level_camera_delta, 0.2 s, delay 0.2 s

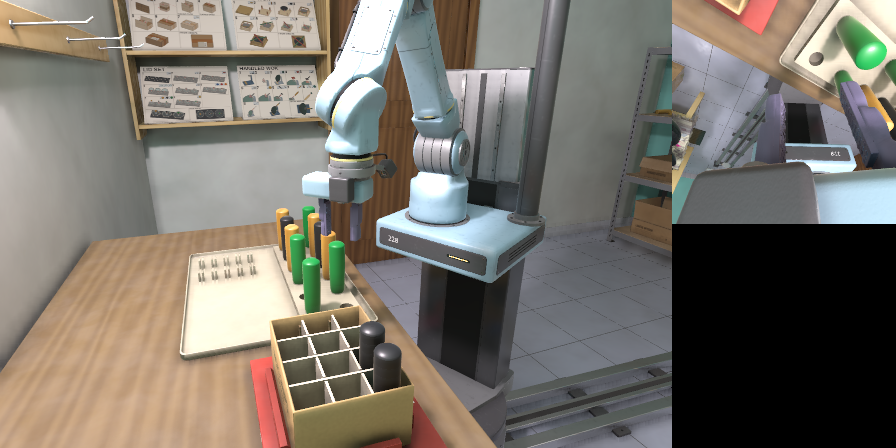R 22 230 612, 1 100 0, -88 1 48, 41. Camera 427, -1 33 94, 100 2 0

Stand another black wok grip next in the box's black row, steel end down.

R484504597500500500500
